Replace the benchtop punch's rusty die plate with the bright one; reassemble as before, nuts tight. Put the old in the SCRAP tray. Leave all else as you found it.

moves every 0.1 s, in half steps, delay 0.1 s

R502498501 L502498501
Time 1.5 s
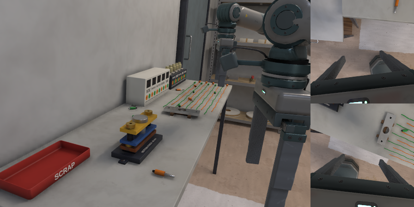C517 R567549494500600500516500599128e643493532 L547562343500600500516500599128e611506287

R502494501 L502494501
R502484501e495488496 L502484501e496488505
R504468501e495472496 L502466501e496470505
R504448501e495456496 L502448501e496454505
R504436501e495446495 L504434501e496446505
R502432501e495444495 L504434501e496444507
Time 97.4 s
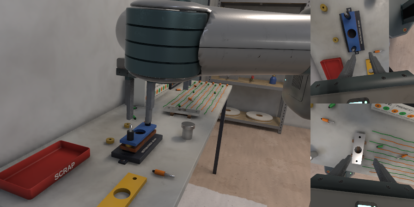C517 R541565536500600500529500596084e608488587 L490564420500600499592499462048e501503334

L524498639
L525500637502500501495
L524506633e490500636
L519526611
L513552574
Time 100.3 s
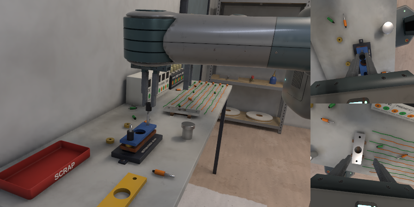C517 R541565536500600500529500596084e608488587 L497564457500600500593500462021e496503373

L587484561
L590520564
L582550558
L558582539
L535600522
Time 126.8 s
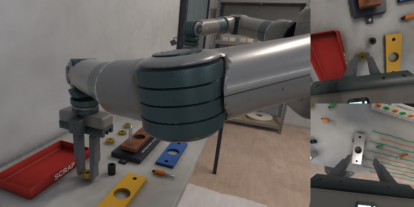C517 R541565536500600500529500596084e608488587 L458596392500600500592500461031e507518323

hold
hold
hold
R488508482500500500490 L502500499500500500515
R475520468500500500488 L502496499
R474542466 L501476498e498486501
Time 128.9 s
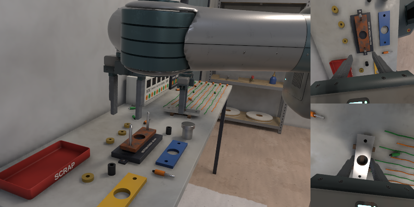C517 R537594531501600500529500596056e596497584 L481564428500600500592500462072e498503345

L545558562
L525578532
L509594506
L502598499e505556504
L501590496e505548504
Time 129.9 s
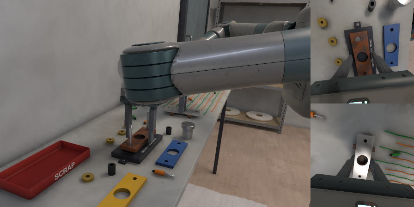C517 R537594531501600500529500596056e596497584 L490591441500600500592500461072e498518357

L501498496500500500460
L501498496500500500460
L501498498500500500460
L501498498500500500490
L501498498500500500490
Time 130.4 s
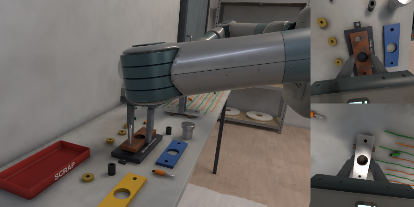C517 R537594531500600500529500596056e596497584 L490591441500600500592500461056e498518356

L501498498500500500490
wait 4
L501488498
L501480498
L501470498
R502494499 L502460499
R502474499 L502454499
R501448498 L502444499
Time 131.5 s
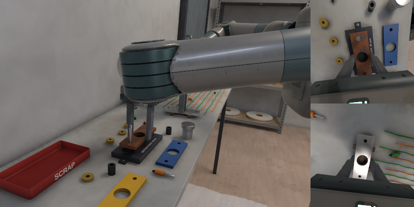C517 R537594531500600500529500596056e596497584 L490588441500600499592500461056e498516356

R501410498 L502440499
R499378496502502501500 L503438497
R495364486502506501500 L503442497
R488366470500514500500e483444487 L503442497
R473392441500530500500e447444473 L501436498
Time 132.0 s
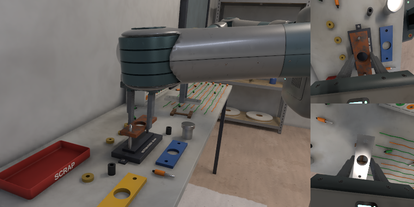C517 R537578531500600500530500595056e600491585 L490578441500600499592500462056e497511356

R456424409500546500500e410446457 L497432495
R444456385500558500500e378458438 L479434484
R438478371500564500500e365464424 L457442468
R435490366500568500500e366472416 L431460450
R434492364499568502500e371474409 L410476436
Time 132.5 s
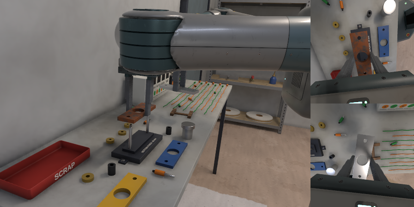C517 R528564514501600500558500581056e582481576 L487566439500600500592499461056e497504355

R436492364499570502500e376480400 L397488428
R436492364499570502500e383484396 L392492425
R435494366499570502500e389490389 L390492424
R435492366499568502500e397490383 L390492424499498502500
R435492366499568502500e406494381 L390492424
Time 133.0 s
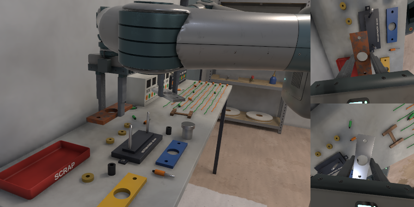C517 R513564486501600500590499543056e557477556 L466564426501600500592499461056e498502347

R435492366499568502500e414492375 L392492425
R436494369499570502500e421494371 L391492427
R436494369499570502500e430500371 L393496427
R437496373499568502500e438504371 L398512433
R441502380499562502500e447510376 L411534440
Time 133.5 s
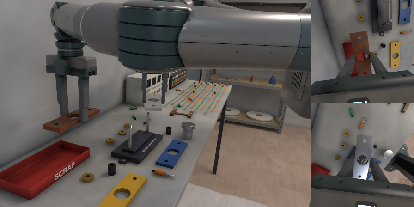C517 R499564459501600500600499494056e539475530 L442564410501600500592499462056e498501346

R456514409499548502500e460518402 L435562457
R473524441499532502500e473522432 L460582472
R487520474 L482580489
L496564499
R501498502 L503536503
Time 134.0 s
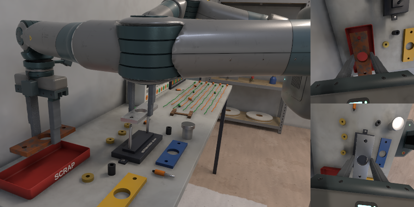C517 R490568440501600500593500462056e531477512 L428577401501600500593499462056e497507351

hold
hold
hold
L504492501
hold
hold
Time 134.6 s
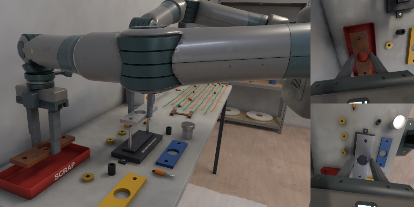C517 R489569440500600500592500462056e530478511 L428583401500600500593500462056e498511351

hold
R505492504 L505488504
R507492506
hold
L505490504
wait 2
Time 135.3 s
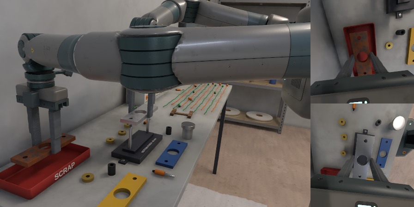C517 R490569441500600500592500462056e531477512 L428582402500600500593500462056e498510351

hold
R502500501 L506514500
R502508501 L509536498
R502518501 L509558498
R502522501 L504564499
R504528501 L504554501
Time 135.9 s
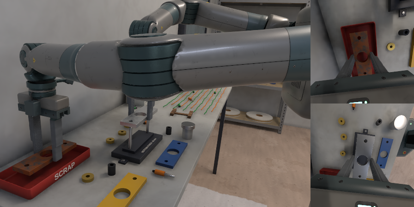C517 R489571441500600500592500462056e530479512 L429590401500600500593499462056e498514351

R504534501 L504538501e501524521
R506538502 L506518502e500514516
R504540501 Le498502514
R504538501
R504540501
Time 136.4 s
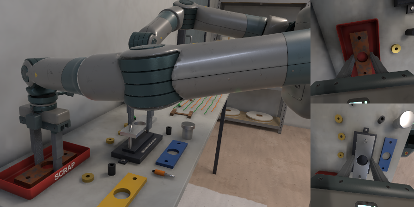C517 R489580441500600500592500462056e529484511 L428597401500600500593500462056e498518353

R504540501
R504538501
R504534501
R504526501
R504514501
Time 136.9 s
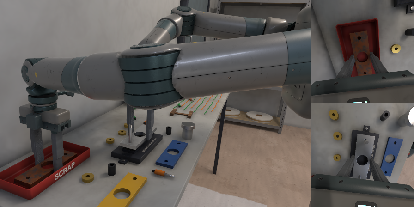C517 R490589441500600500592500462056e528490510 L429597401500600500593500462056e498518353

hold
hold
L504492501
hold
hold
hold
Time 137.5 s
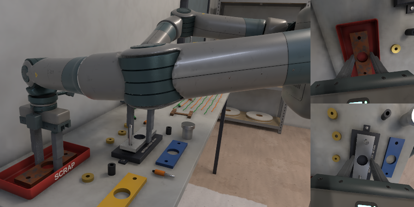C517 R490591441500600500592500462056e528492510 L429597401500600500593500462056e498518353

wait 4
R502494501500500500516 L504492501500500500512
R502500501 L504496501
hold
hold
R501500502
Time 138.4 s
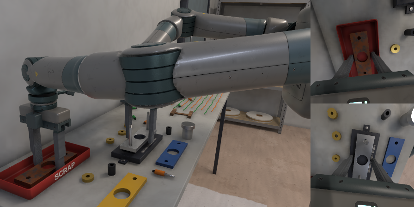C517 R490591440500600500592500462072e528492510 L429596401500600500593500462068e498518353

R501484502 L502486501
R503462503 L504466501
R504430501 L504434501
R504402501 L504406499500500500496
R503384503 L524396494
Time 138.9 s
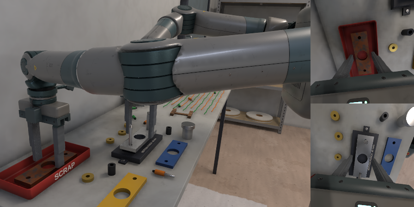C517 R490584441500600500592500462072e528489511 L429591401500600500593500462068e498516352

R505376505 L554404486500500500491
R511386522 L590432475e520470404
R522406541 L615460465500500500495e529480388
R534436565 L626492462
R542464580e537470577 L624516465
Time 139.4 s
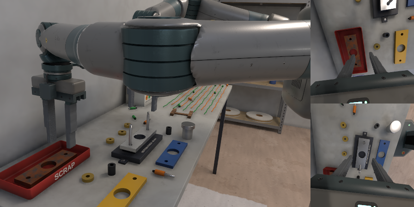C517 R491562444500600500592500462072e532475515 L442576397499600500593501462052e500508337

R544484589 L599536473
R546496591 L565550483
R544498589 L536546491
R544500589
R546500589
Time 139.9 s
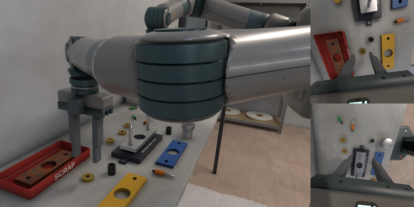C517 R500559462500600500592500462072e541471532 L458583392500600500593500462052e506511322

R546498589 L504500501
R546498589
R546498589e559500574
R546498589
R547498587
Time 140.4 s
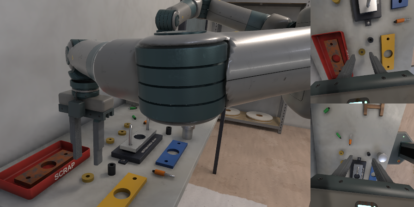C517 R509559480500600500592500462072e552471549 L458584392500600500593500462052e506512322

R547498587
R544498589
R544498589
R545498587e572510561
R545498587e575510558
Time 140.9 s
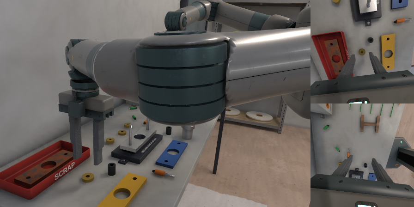C517 R518559499500600500592500462072e567473564 L458584392500600500593500462052e506512322

R547498587e580512557
R547500587e581516553
R545498587e580518549
R545498587e584520548
R545500587e583522544
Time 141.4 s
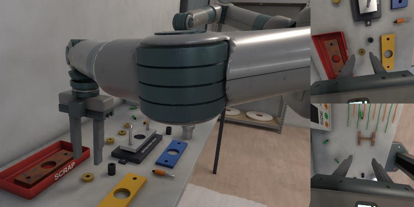C517 R528559517500600500592500462072e585475576 L458584392500600500593500462052e506512322

R545500587
R545498587
R542498580
R537498570
R526498551
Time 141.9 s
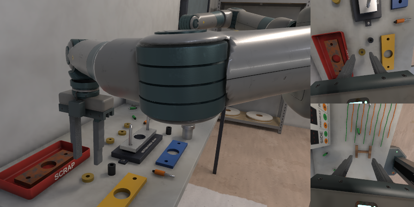C517 R537559535500600499592500462072e603481585 L458584392500600500593500462052e506512322

R515498527
hold
hold
hold
hold
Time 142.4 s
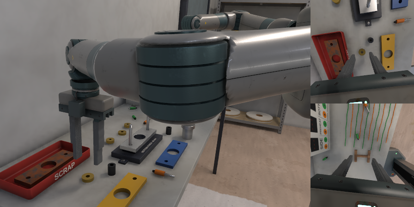C517 R539559540500600500592500462072e610483587 L458584392500600500593500462052e506512322

hold
hold
R501498498 L501500498
R499498496 L499500496
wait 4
L502514501500500500496
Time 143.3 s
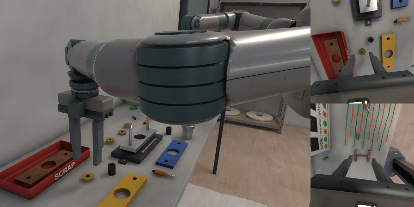C517 R539559539500600500592500462072e609483586 L458584392500600500593500462052e506512322

L502532501500500500494
L502552501
L502562501
L502560501
L502548501
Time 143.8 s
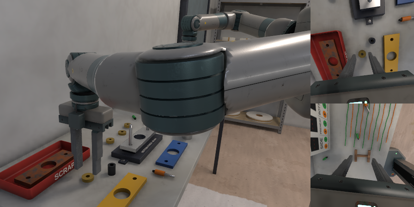C517 R539559539500600500592500462072e609483586 L458593392500600500593499462046e506516323

L502530499
hold
hold
hold
L502498499500500500460
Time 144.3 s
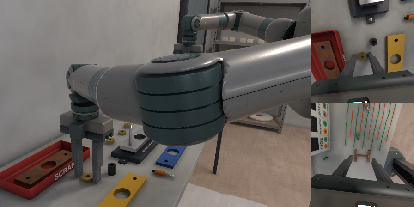C517 R539559539500600500592500462072e609483586 L458598392500600500593500462046e507519323

L502498499500500500460
L502498499500500500465
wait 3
L501478498
L501454498
L500422500
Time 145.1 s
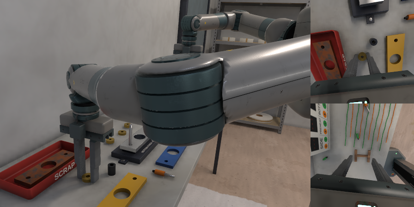C517 R539559539500600500592500462072e609483586 L458597392500600499593499462031e507519323

L502400501e495450496
L503384503e494444498
L509380506e493440502
L519384522e491442512
L533394540e488450522
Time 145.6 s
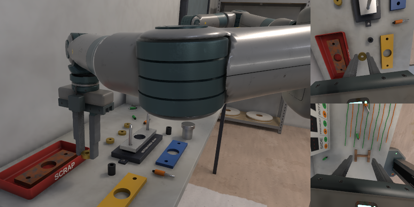C517 R539559539500600500592500462072e609483586 L458578393500600500593500462031e506509322

L552424566e485468533
L567456587e478482550
Re496494499 L578482600
L582496603
L580500601
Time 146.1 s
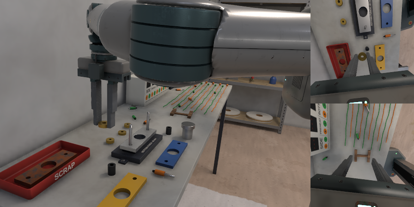C517 R539559539500600500592500462072e609483586 L469564406500600499593500462031e503502329

L576510593
L557520572
L539528546
L519524522
L509514506
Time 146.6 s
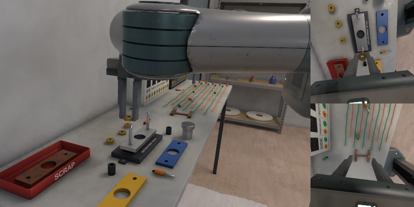C517 R539559540500600500592500462072e609483586 L482566424500600499593499462031e499504341

L504504501502500501500
hold
hold
hold
L501506498
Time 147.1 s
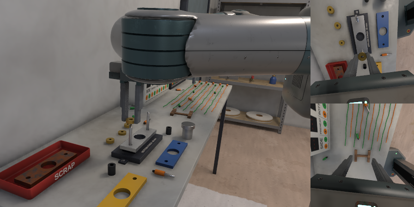C517 R539559539500600500592500462072e609482586 L483568425500600500593500462031e499505342

L501516496
L501526496
L501534496
L501546498
L501556498
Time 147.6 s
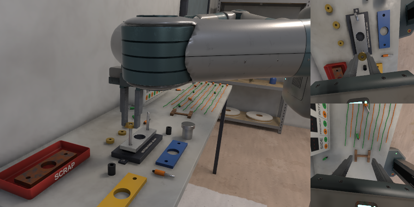C517 R539559539500600500592500462072e609483586 L483573425500600500593500462031e499507342

L502564499
L502564499
L502554499
L501540498
L501522498
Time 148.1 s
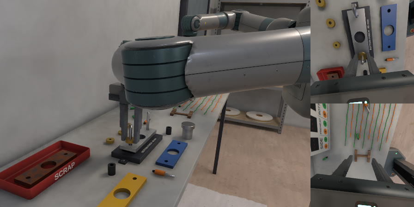C517 R539559539500600500592500462072e609483586 L483586425500600500593500462031e500515342

hold
hold
hold
L502498499500500500515
hold
hold
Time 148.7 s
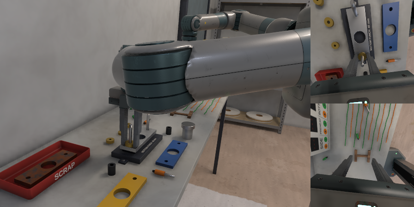C517 R539559539500600500592500462072e609483586 L483588425500600500593500462039e500516342

hold
L501496496
L501476496
L501450496
L501416498
L501396502e492440506
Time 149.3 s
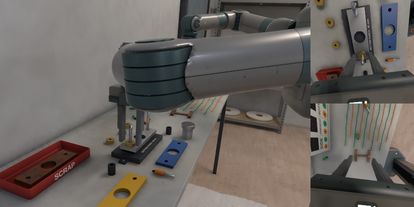C517 R539559539500600500592500462072e609483586 L483586425500600500593500462046e500515342

L496392524
L489406549500500500503
L479436585
L469466612
L467488630
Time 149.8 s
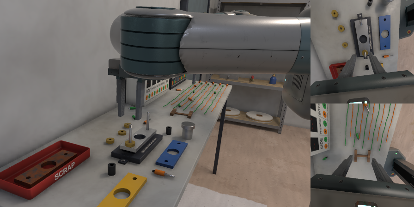C517 R539559539500600500592500462072e609483586 L481566432500600500593500462049e498504349

L463500635500500500503
L467516630e502504644
L468536618e508514631
L476568589e512532601
L484594558
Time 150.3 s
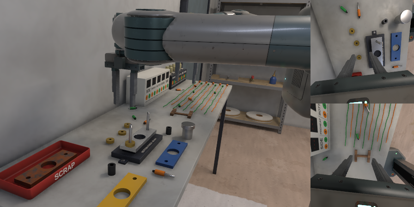C517 R539559540500600500592500462072e609482586 L474566459501600499593498462052e497503377

L492594529
L497580510
L500550500
hold
hold
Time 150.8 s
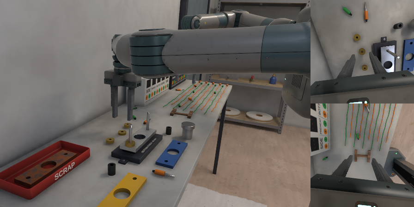C517 R539559539500600500592500462072e609482586 L472583467501600499593499462052e499513386

hold
hold
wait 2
L503514497500500500496
L502530499500500500494
L502550499
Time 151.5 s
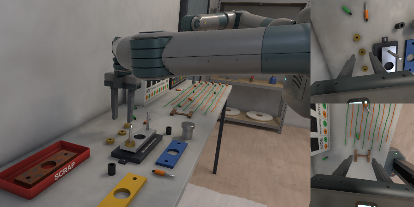C517 R539559539500600500592500462072e609483586 L472584467500600500593499462048e499513386

L501560498
L501558498
L501548496
L502528499
L503514497
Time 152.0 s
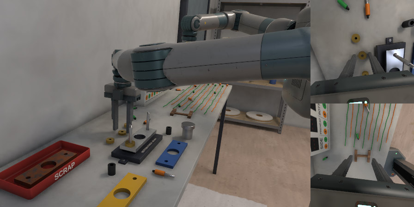C517 R539559539500600500592500462072e609483586 L472596467501600499593499462046e500520387

hold
hold
hold
L501496498500500500460
L501496498500500500460
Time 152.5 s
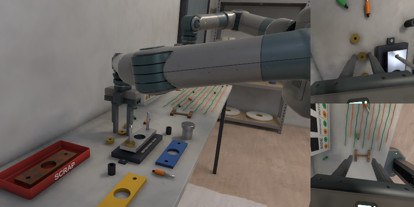C517 R539559539500600500592500462072e609483586 L472598467501600500593499462046e500521387

L501496498502500501469
hold
hold
hold
L502478499
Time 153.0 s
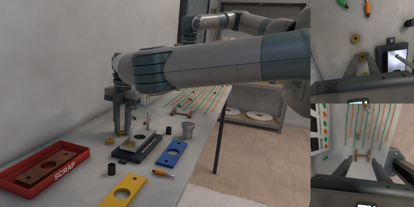C517 R539559539500600500592500462072e609483586 L472598467500600500593500462031e500521386

L502456499e495470503
L502426499
L503406497
L503390497
L507384496498500499500
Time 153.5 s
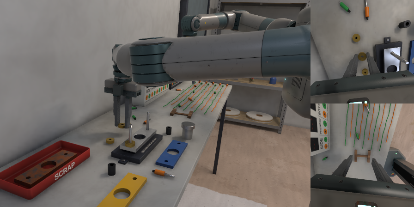C517 R539559539500600500592500462072e609483586 L472588467500600500593500462031e499515385

L521386491
L538392483
Re494500498 L567418468e492456461
L590448458e492472446
L604480452
